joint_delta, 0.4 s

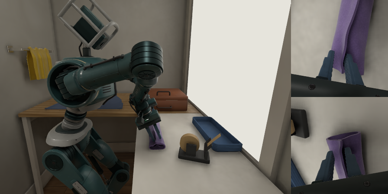R joints 111 27 -129 135 -123 67 26, 367 -117 48, 42 -3 -91, -91 0 -42, 22. L joints 73 57 -96 138 -135 59 -4, 367 109 47, 40 -38 -84, -90 -1 -43, 22. Torso joints 343. Base. Camera 315 -799 415, 0 97 -24, 100 0 0

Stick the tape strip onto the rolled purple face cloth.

R514524517480625456406504 L525504511480647494451504 B500500500
